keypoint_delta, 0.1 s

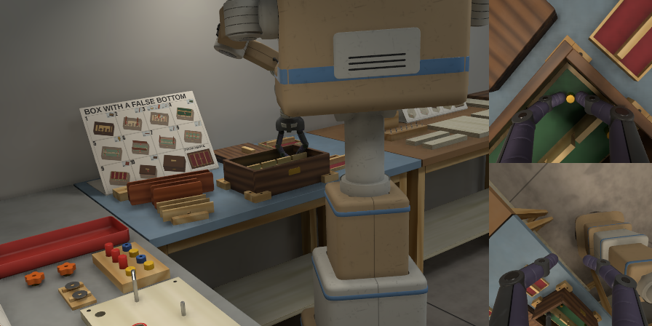R 504 309 1687, 0 100 0, -13 0 -99, 34, tips 0 -25 146, 0 25 147. L 125 499 1825, 3 98 21, 98 1 -21, 13, tips 0 15 145, 0 -14 146. Base. Camera 1381, -2 27 96, 100 7 0

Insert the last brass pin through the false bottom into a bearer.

R500500500501500504500500495t500499501i500501500 L500501499505500500495500502t500502501i500497501 B500500500
